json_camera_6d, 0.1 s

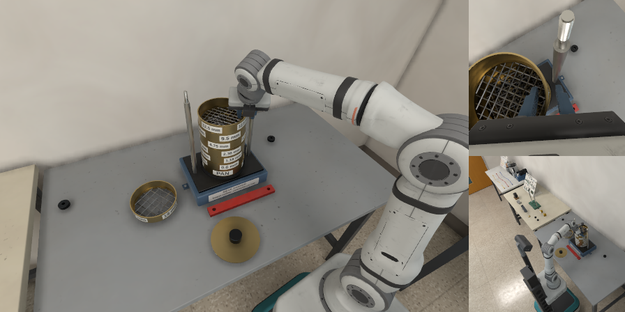R 37 -130 759, -4 27 96, 100 4 3, 30. Base. Camera 1489, 3 -71 -70
{"arm": {"position": [0.037, -0.130, 0.759], "rotation": [0.027, -0.962, 0.272, 0.999, 0.036, 0.029], "gripper": 0.030}, "base": [0.000, 0.000, 0.000]}

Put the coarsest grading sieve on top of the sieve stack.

{"arm": {"position": [0.036, -0.137, 0.747], "rotation": [0.027, -0.962, 0.272, 0.999, 0.036, 0.029], "gripper": 0.030}, "base": [0.000, 0.000, 0.000]}
